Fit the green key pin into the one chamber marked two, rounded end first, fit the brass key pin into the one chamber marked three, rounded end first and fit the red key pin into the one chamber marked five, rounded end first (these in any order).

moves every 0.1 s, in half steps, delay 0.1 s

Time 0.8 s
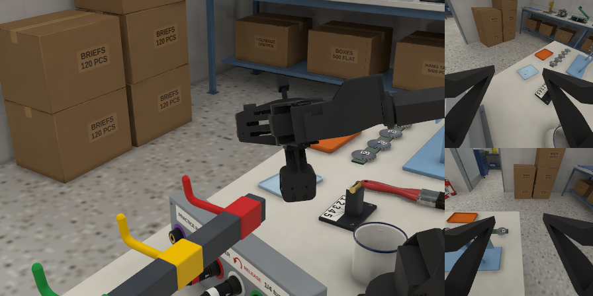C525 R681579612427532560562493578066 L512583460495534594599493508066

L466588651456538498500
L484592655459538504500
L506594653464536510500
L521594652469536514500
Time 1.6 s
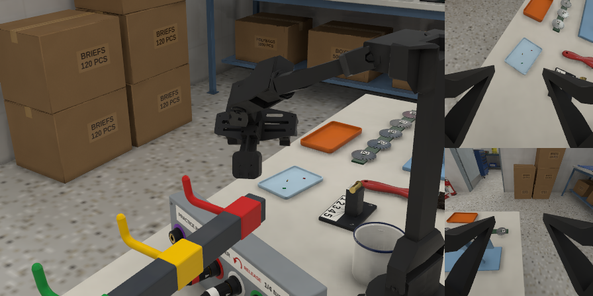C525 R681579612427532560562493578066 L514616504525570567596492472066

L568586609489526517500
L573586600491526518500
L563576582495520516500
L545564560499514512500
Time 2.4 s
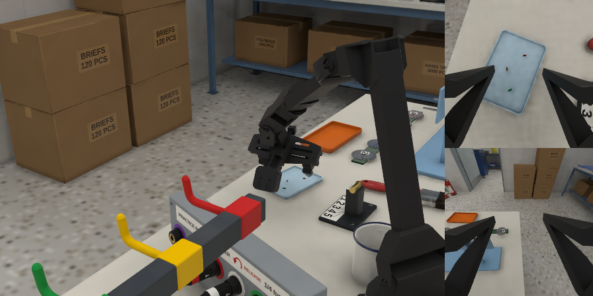C525 R681579612427532560562493578066 L530643524528580553589499454066

hold
hold
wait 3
L499462514508500503460
L497444515510504506460
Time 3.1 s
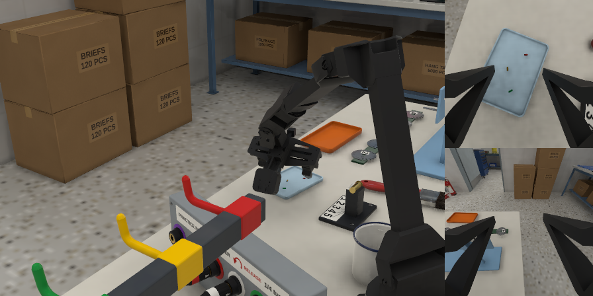C525 R681579612427532560562493578066 L530643524528580553589499454066

L499434514515518515460
L501428515519538528500
L504438512521560541500
L506452508523576549500
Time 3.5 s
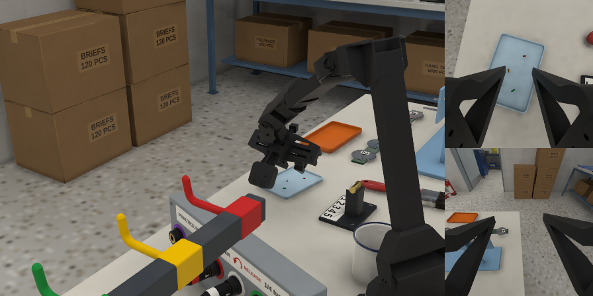C525 R681579612427532560562493578066 L530640524528581552583507444032

L510462506523584553500
L509468504523588553500
L509472504522590554500
L506476503521594552500
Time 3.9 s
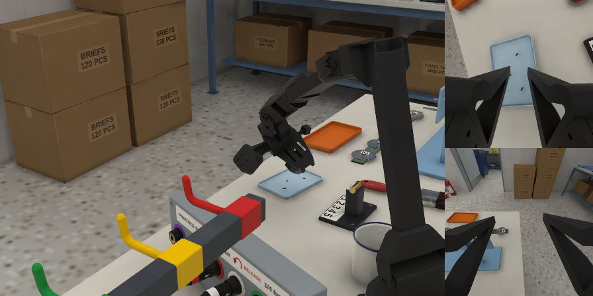C525 R681579612427532560562493578066 L532639522529584546544531416023

L505480502520596551500
L503484501519596549500
L502488499518596547500
L499490498517596545500
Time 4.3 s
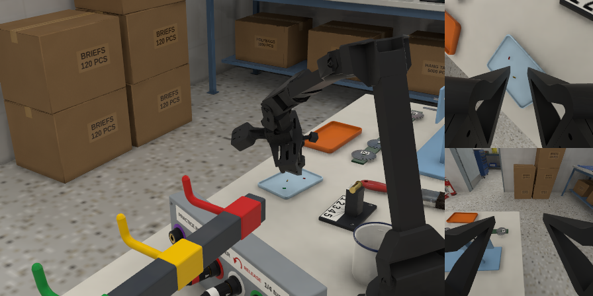C525 R681579612427532560562493578066 L532639521528588538486543411023

L499488498517598545500
L497486499516598544500
L496484500515600542500
L495484498514600540500
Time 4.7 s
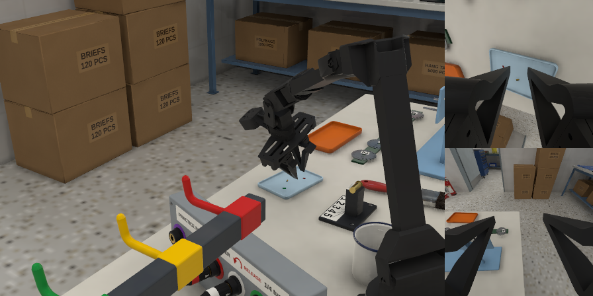C525 R681579612427532560562493578066 L532640518525592530432539437023

L493482499513600538500
L490482498513600538500
L491480500512602536500
L488480499511602535500
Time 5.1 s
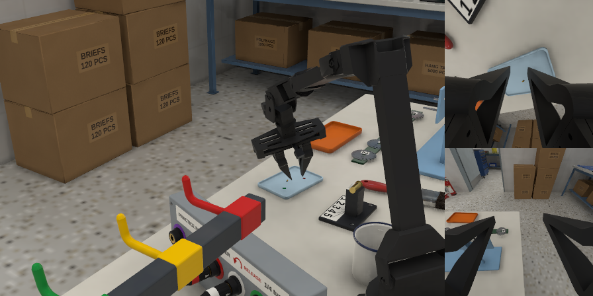C525 R681579612427532560562493578066 L531640516521595522404524487023

L487480500509602534500
L486480499506602533500
L484478499505604531500
L484476499501604529500
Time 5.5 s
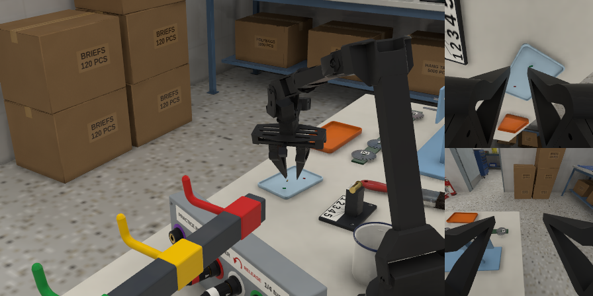C525 R681579612427532560562493578066 L529640514514598514410507544023

L483478502501602527500
L484480504500598525500
L486484507499588523500
L489490513499580519500
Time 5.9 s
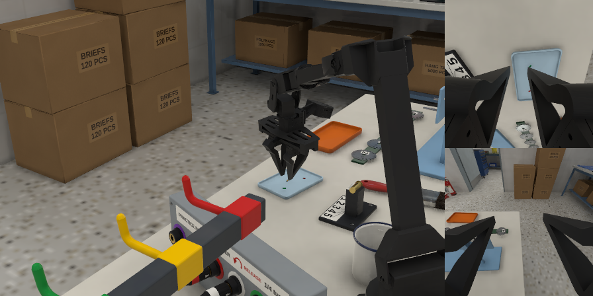C525 R681579612427532560562493578066 L526639512506600506448498585023

L490494519498572517500
L492500523499564514500
L497508529499544512500
L504516534502526508500
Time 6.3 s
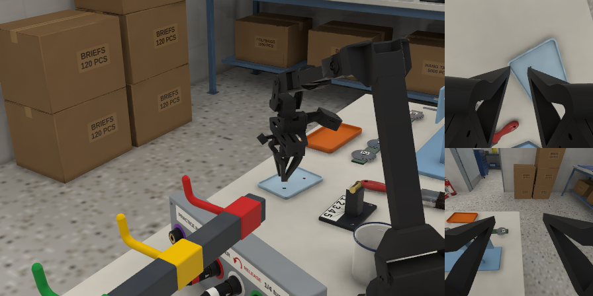C525 R681579612427532560562493578066 L524641513500600501485499599023

L507514535
L508508532
hold
hold
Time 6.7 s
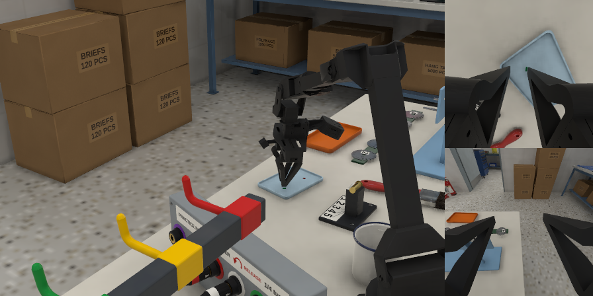C525 R681579612427532560562493578066 L525645516498600500492500600023

hold
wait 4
L500488525509502504491
L498494535512504505500
L502496538
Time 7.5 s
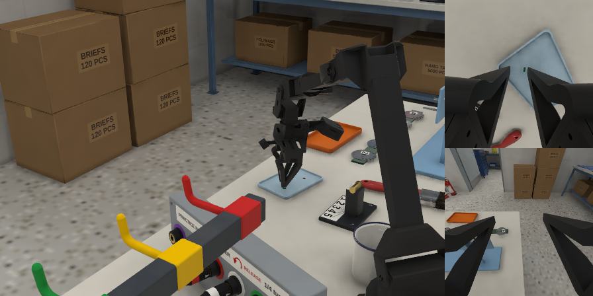C525 R681579612427532560562493578066 L525646517498600501493499600019

L507496535510502502500
L512494527508502498500
L515492519506500495500
L512490514
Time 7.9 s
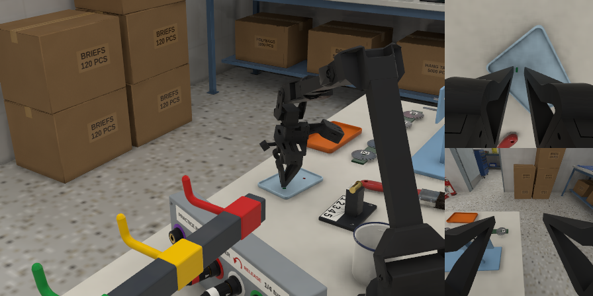C525 R681579612427532560562493578066 L526648519498600503493497600014

L506488511504500498500
hold
hold
L501484511504500500500
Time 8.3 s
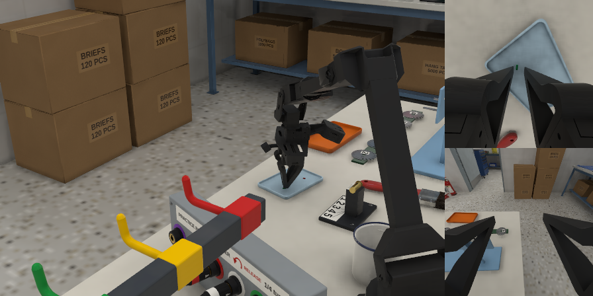C525 R681579612427532560562493578066 L527649519500600503493497600014

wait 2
L502486508504500500495
L504488507502500499500
L504490507
L503494505501500497500
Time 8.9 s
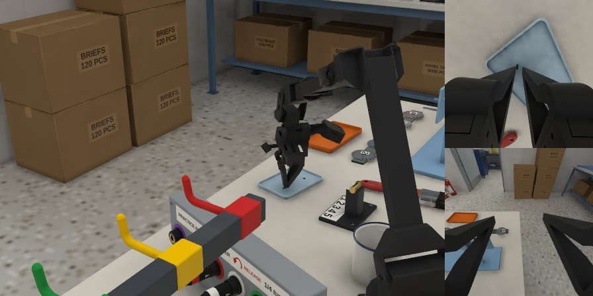C525 R681578612427532560562493578066 L527649519500600502492498600009

L502492508502500499500
hold
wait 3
L499486512504500500497
hold
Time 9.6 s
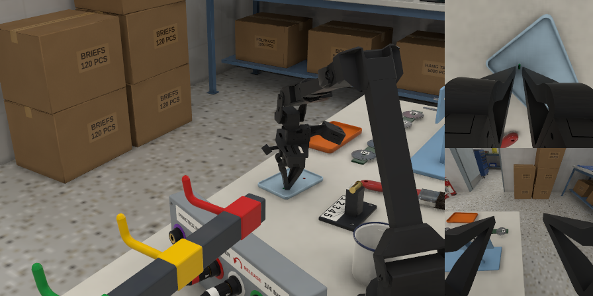C525 R681578612427532560562493578066 L528650519501600501492499600009

hold
L498486510505500502497
hold
hold
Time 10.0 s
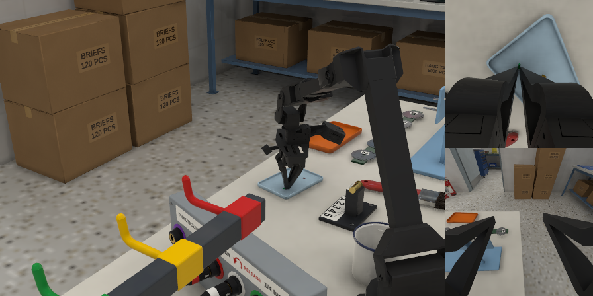C525 R681578612427532560562493578066 L528650519501600501492499600002

L498486510504500500506
hold
hold
hold
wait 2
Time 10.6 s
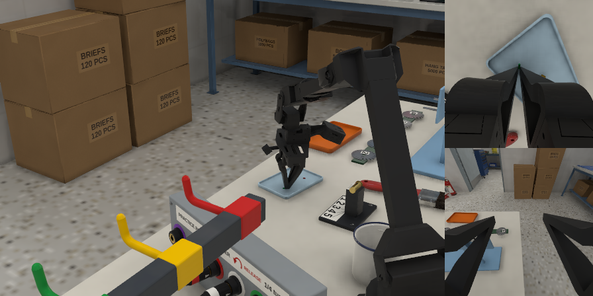C525 R681578612427532560562493578066 L528650519501600501492499600002

L498468513505500502490
L499446514508500503500
L499418514
L502394508508502498500
L520386483502504483500
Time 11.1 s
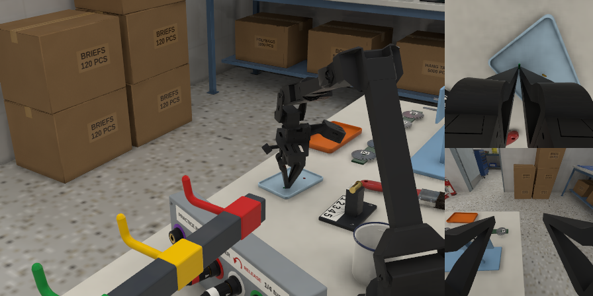C525 R681578612427532560562493578066 L528648518502600500492501600002

L537396451493508465500
L550410428486510448500
L557420416483510437500
L569432407481512426500
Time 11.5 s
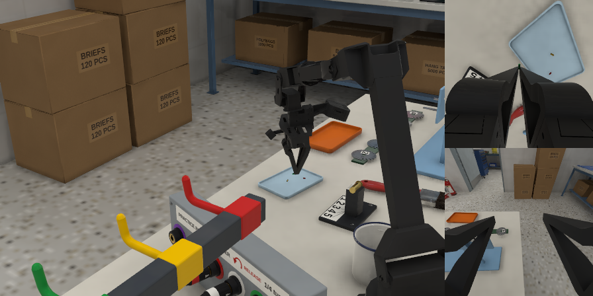C525 R681578612427532560562493578066 L533637512517598494497507600002

L580436406485514415500
L581436412488514405500
L577434423493512400500
L564434437496508398500
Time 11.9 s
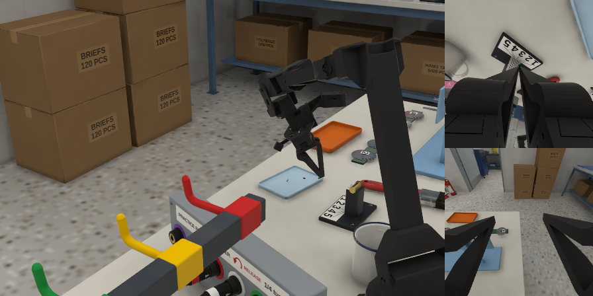C525 R681578612427532560562493578066 L545630497555581479511518598002

L551444451500502401500
L534458466502498409500
L522468482504492417500
L511476492507490424500
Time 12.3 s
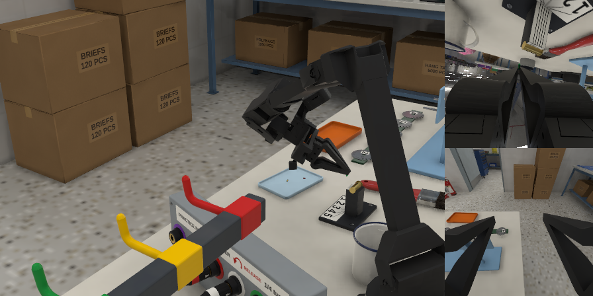C525 R681578612427532560562493578066 L554622488588541475523510597002

L504484500508488433500
L501496506506490452500
L499508512
L500514513
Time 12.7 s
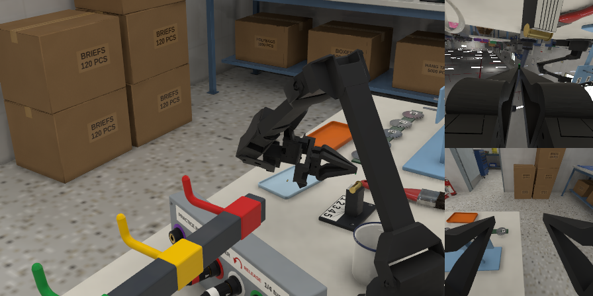C525 R681578612427532560562493578066 L556621488598507480520500598002

L502512512
L501506511505498497500
L501500511
L501498511
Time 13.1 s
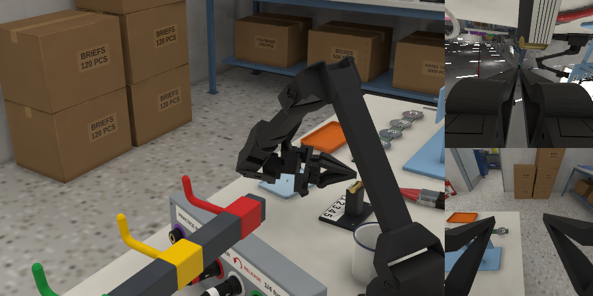C525 R681578612427532560562493578066 L556624489598501482518500598002

hold
hold
hold
hold
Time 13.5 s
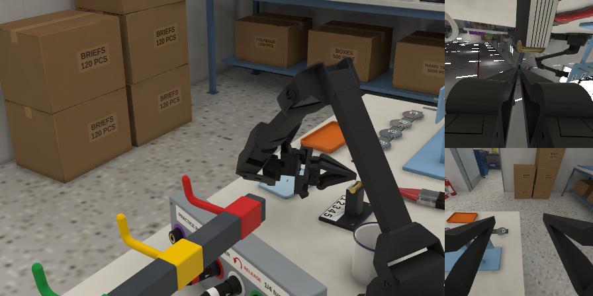C525 R681578612427532560562493578066 L556625489598501482518499598002

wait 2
L503494510
L505498513
L507500517
L508500519
L507500517
L506498515
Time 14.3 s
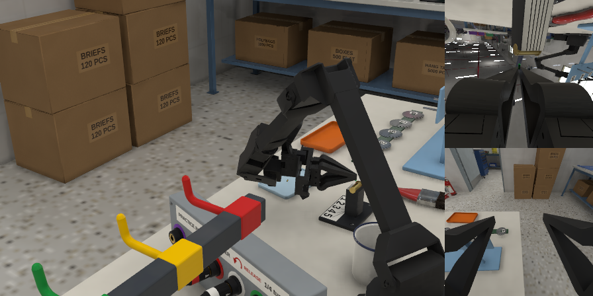C525 R681578612427532560562493578066 L556626490598501482518499598002

L505496513
L504496512
hold
hold
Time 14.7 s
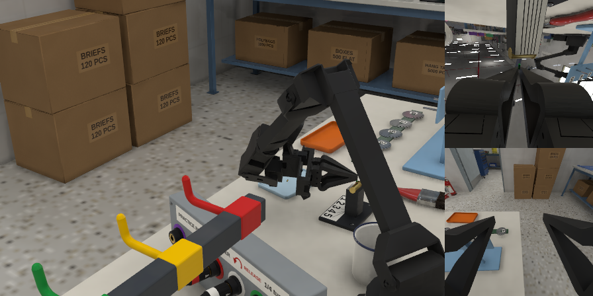C525 R681578612427532560562493578066 L557627491598501482518499598002

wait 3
L500492509
L501494511
L502494512
L502496512
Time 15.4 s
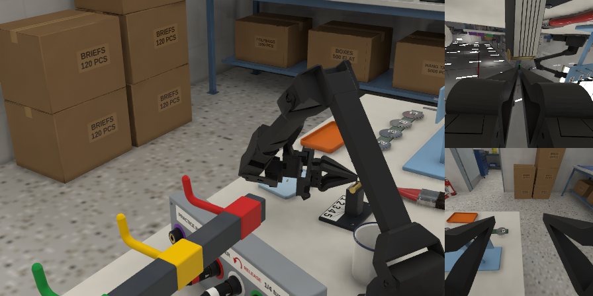C525 R681578612427532560562493578066 L557627492598501482518499598002

L502496512
hold
L503494510
L503494510
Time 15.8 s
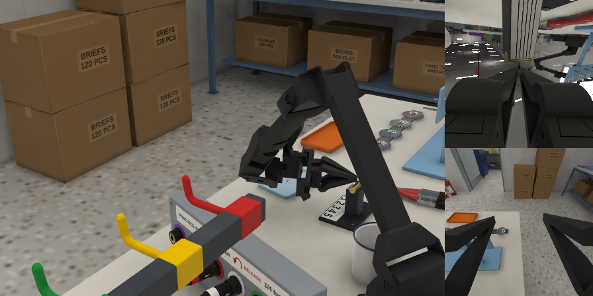C525 R681578612427532560562493578066 L557628492598501482518498598002

hold
L502496508
L501498506
L501500506503500501500
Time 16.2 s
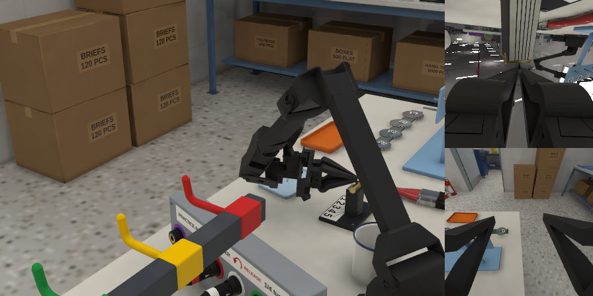C525 R681578612427532560562493578066 L557628493598501482518499598002

L500500504
L500502504
hold
hold
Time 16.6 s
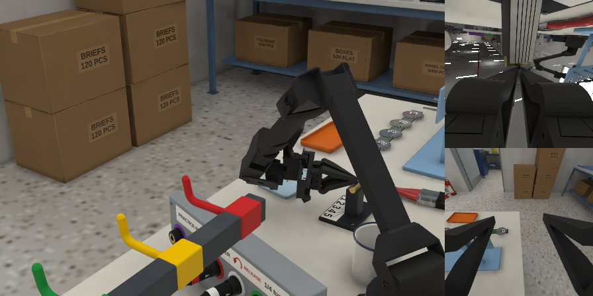C525 R681578612427532560562493578066 L557629492598500482518499598002

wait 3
L498496505504500503510
L498496505504500503508
hold
hold
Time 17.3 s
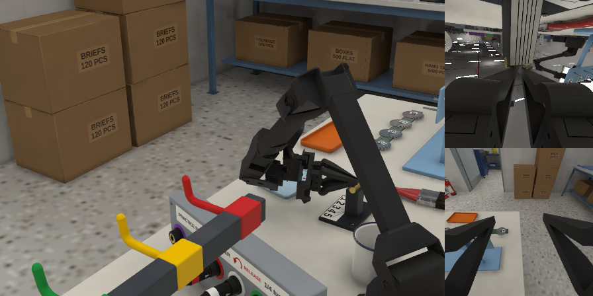C525 R681578612427532560562493578066 L557629492598500482518499598010

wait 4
L499478507506498503514
L499460507
L500432509507498505500
L501408506504500507500
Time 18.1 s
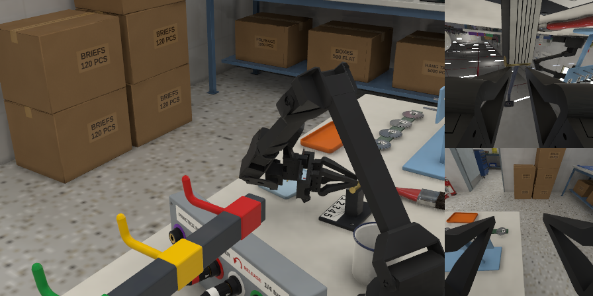C525 R681578612427532560562493578066 L557628493598501483517500598023

L503414505488502515500
L506434503468502526500
L507458505455502535500
R500492500 L508474507448502543500
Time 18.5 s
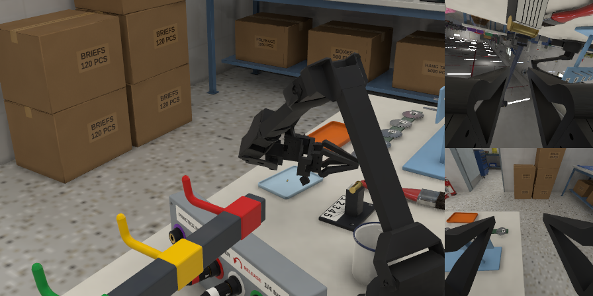C525 R681578612427532560562493578066 L557619493598506482517515597024

L506492511441498551500
L503508514433494558500
L498520517430488564500
L494528519429482567500
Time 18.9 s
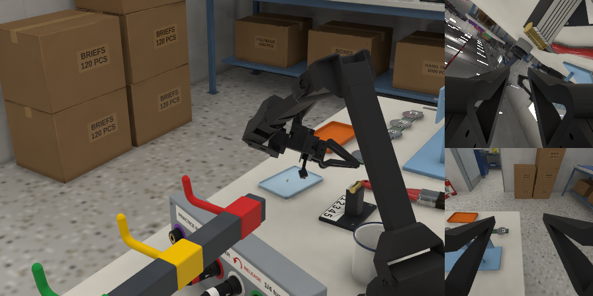C525 R681579611427532560561493579066 L558622494595523477506555583024

L489530522431476570500
L484528524433472571500
L479524529439466573500
L477520533442460575500
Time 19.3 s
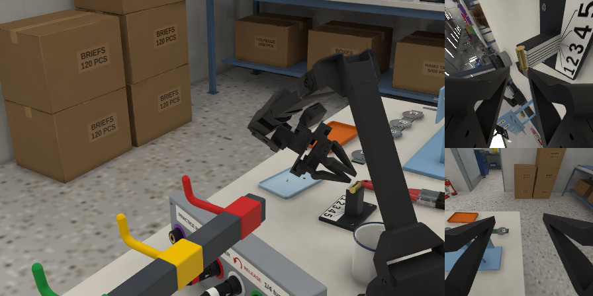C525 R681579611427532560561493579066 L556630496585545473471582549024

L472516537447454575500
L468512542451448575500
L463506546459444576500
L460500548465438575500
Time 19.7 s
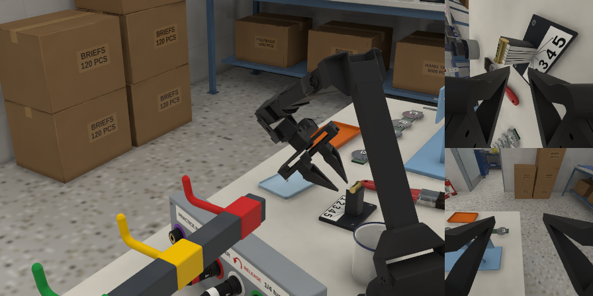C525 R681579611427532560561493579066 L552637500569567472432573505024

L458494554471434574500
L456488557477430573500
L454482563485424571500
L452476568491422568500
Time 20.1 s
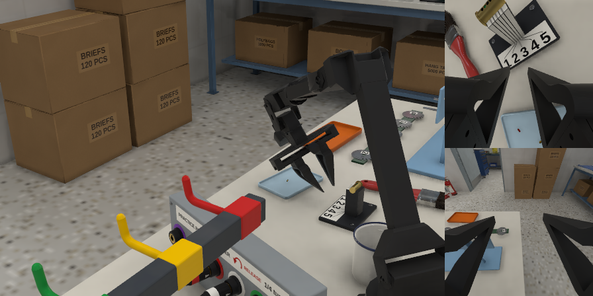C525 R681579611427532560561493579066 L546642506548584476416537461024

L452468573500420564500
L453464574507420560500
L460464575512424553500
L466464577515432546500
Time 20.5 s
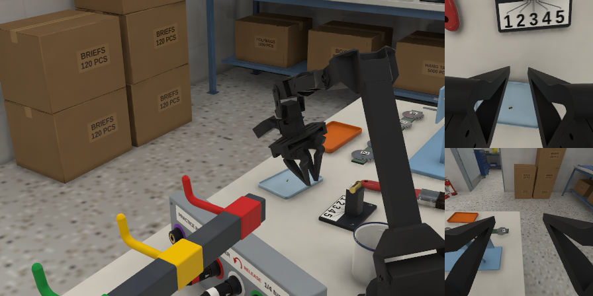C525 R681579611427532560561493579066 L538643514525596485436505424024

L473466577520438539500
L480474574520446534500
L491494564517462523500
L501510554512480514500
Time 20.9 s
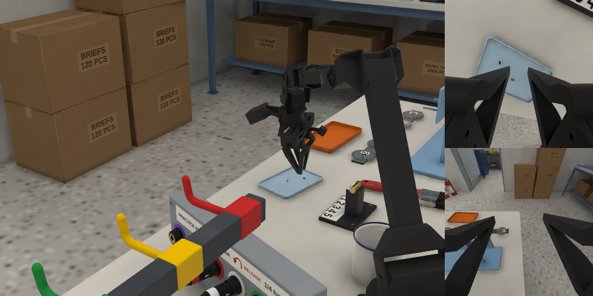C525 R681579611427532560561493579066 L534641524507600497466500406024

L506512542
L506506533
L506496524
L503488519
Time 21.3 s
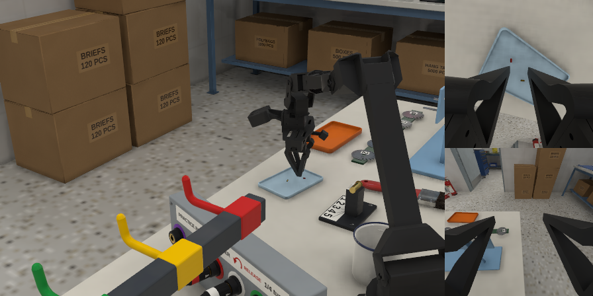C525 R681579611427532560561493579066 L534646528504600499471500404024

hold
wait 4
L499484523509500504491
L496488531513500507500
L498490535514502506500
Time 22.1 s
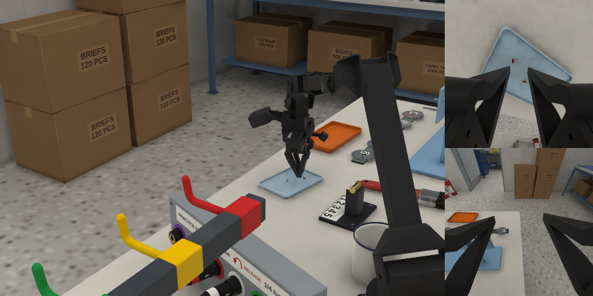C525 R681579611427532560561493579066 L534647529503600500472501404019

L502490530
L509488522509500500500
L513488516505500497500
L513486511503498496500
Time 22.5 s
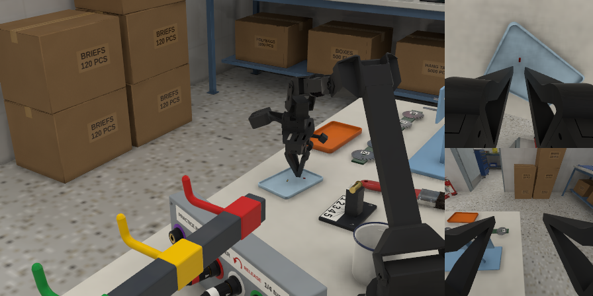C525 R681579611427532560561493579066 L534648531502600503471503404015

L507486510
hold
L501482511
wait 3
L503482510506500499494
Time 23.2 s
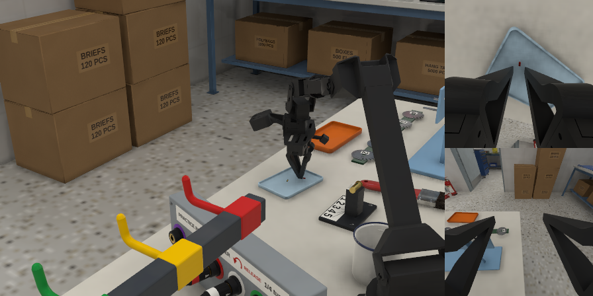C525 R681579611427532560561493579066 L535649531503600501472502404015

L506484511505500497500
L505488509504500498500
L504492507
hold
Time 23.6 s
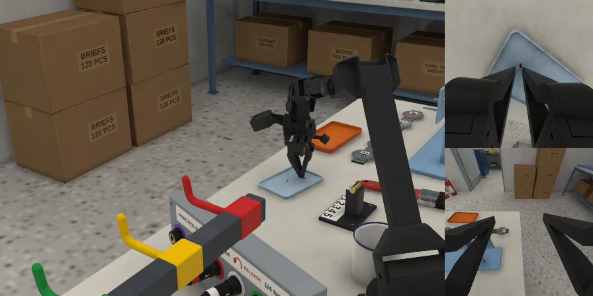C525 R681579611427532560561493579066 L536649531505600502472503404009

hold
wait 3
L500486509504500500497
hold
hold
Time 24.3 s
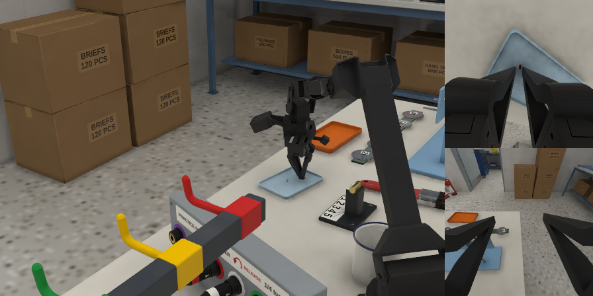C525 R681579611427532560561493579066 L536650531505600501472502404006

L500486509504500500497
hold
hold
L500486509503500501506
